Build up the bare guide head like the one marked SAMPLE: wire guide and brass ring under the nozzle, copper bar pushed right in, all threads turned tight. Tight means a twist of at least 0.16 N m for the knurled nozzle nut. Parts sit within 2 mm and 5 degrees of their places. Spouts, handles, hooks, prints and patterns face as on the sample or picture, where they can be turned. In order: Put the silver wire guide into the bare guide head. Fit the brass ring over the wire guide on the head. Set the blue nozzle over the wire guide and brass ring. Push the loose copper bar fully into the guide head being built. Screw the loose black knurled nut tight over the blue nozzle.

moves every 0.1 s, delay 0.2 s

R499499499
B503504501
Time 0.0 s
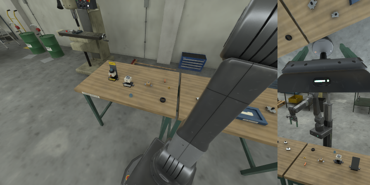C544 R618599353500600500578500438110e552508297

B510515503
B520528505
R498501504 B527538506
B529541507
B527538506
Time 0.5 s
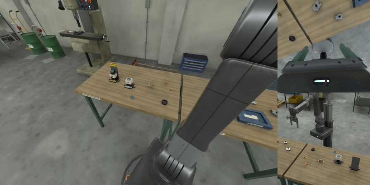C543 R617599354500600500578500438110e552508298

B521529505
B511516503
hold
hold
hold
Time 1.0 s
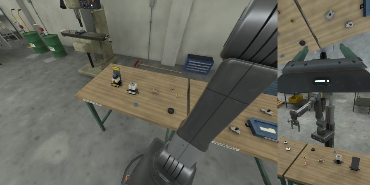C544 R618599353500600499578500438110e552508295

hold
hold
hold
hold
R493503505500499500460
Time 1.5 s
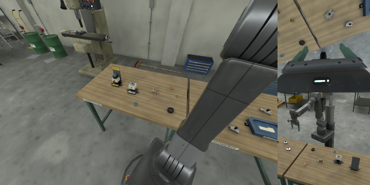C544 R618599353500600500578500438110e552508297

R486507512500498500460
R477512520500498500460
R470516526500497500500
R465518530500496500460
R463519531501496500464
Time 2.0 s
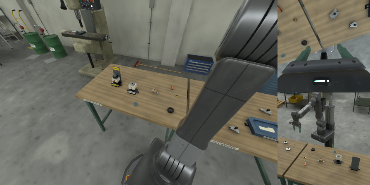C543 R610603360500600500580500440082e551508299

R463519532501496500500
R464519532500496500500
R464520532500496500500
R463520532501496501500
R463519531501496501500
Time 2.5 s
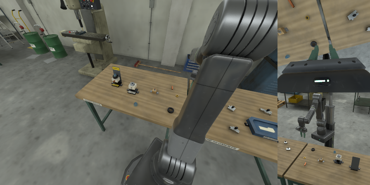C544 R589615379501600499585499447035e548510310

R464518531501496500500
R464519531501496500500
R464519532501496500500
R464519531500496501500
R464519531500496501500
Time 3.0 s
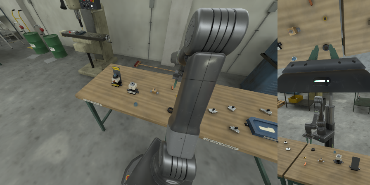C544 R571625395501600500588499453035e544514321

R464519531501496500500
R464519531501496500500
R464519531500496500500
R466518530500496501500
R470516526501496501500
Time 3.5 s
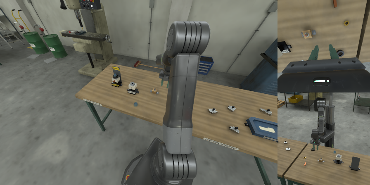C544 R550637414501600499592499460035e535525340

R475513521501497500500
R482509515501498500500
R488505510
R495502504
R498500500
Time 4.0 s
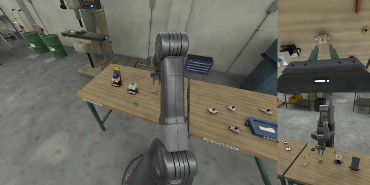C544 R538643425500600500594500465035e529532349

R500499499500499500500
hold
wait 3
R500498498
R500498497
hold
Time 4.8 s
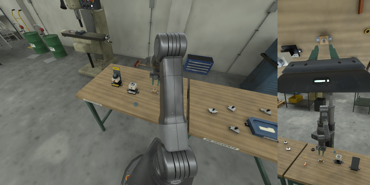C544 R537644425500600500594500465035e529533349

hold
hold
R502508500
R502518501
R502524501
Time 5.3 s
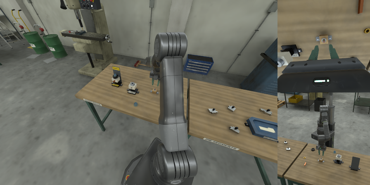C544 R537645425500600500594500465035e529533350

R501524500
R501521498
R501515498
R500508499
R500502499
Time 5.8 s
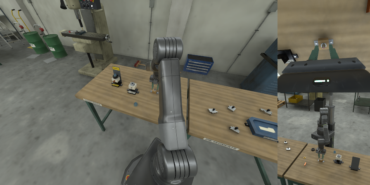C544 R538656426500600500594500465035e528538354

hold
hold
R500499499500500500464
hold
hold
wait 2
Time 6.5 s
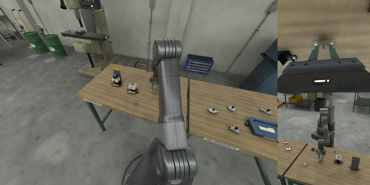C544 R538657426500600500594500465035e528539355

hold
R500494498
R500486498
R498476499
R493469500
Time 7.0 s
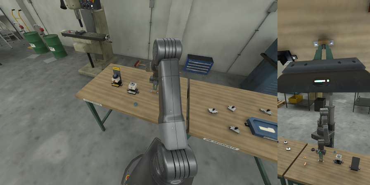C544 R538656426500600500594500465012e528538354

R482465500
R469466500
R459470501
R454477502
R452482503
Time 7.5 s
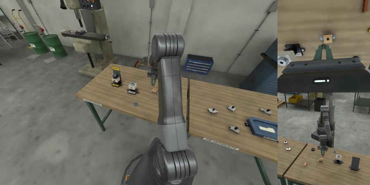C544 R528640426501600500594499465012e523532347

R450485502
R449488501
R450492502501499501500
R455497502
R462502501
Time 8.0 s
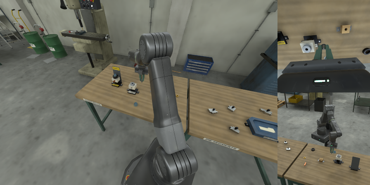C544 R501631428501600500594499465012e511533345

R474507500
R487510500
R496509500
hold
hold
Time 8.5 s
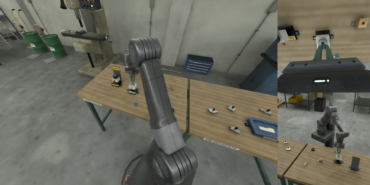C544 R487634429500600500594500466012e506536346

R501499498
hold
R500500499
R499502499
R499503499
R500503499
